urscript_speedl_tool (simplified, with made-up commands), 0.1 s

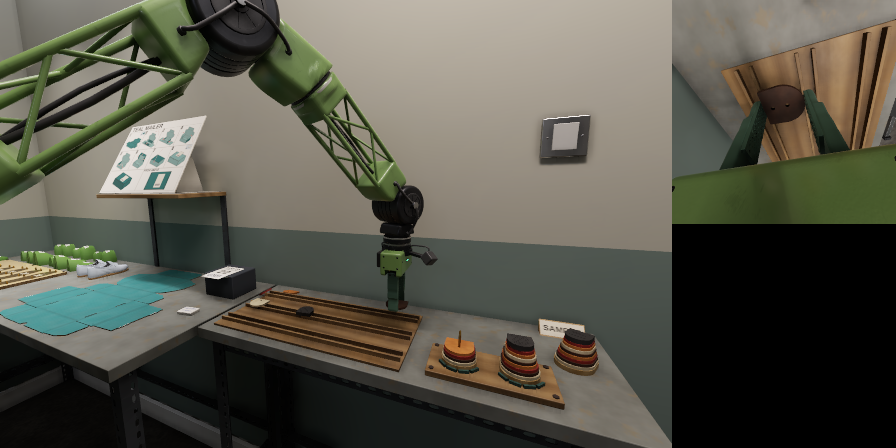R 139 295 688, 0 100 0, -44 0 -90, 49. Base. Camera 357, 0 14 99, 100 2 0

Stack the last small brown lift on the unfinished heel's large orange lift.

speedl(in_tool([0.244, 0.153, -0.056, 0.00, 0.00, 0.00]), a=5)
rq_move(156)
set_base([0.000, 0.000, 0.00])
